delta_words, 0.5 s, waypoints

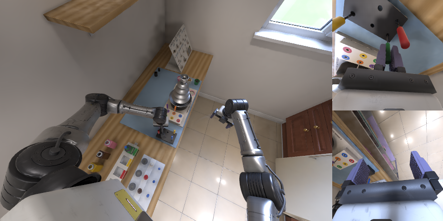R 335 632 266, 0 100 0, 77 0 -64, 94. L -33 737 269, 0 100 0, -100 0 3, 12. Base. Camera 1663, 0 88 47, 100 0 0

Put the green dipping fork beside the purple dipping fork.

L up 24 close 12
